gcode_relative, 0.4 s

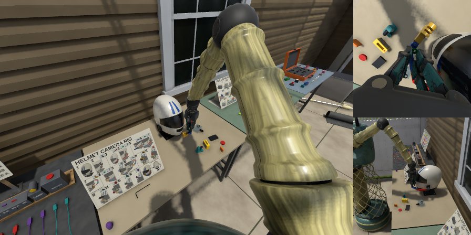R 796 -300 996, 1 0 -100, 75 66 0, 12. Base. Head -15 40. Camera 133 -22 1685, 74 -19 -64, -26 -97 0

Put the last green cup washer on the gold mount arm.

G91 G1 X-4.8 Y4.4 Z-6.8 A0.0 B0.0 C0.0 S9.3
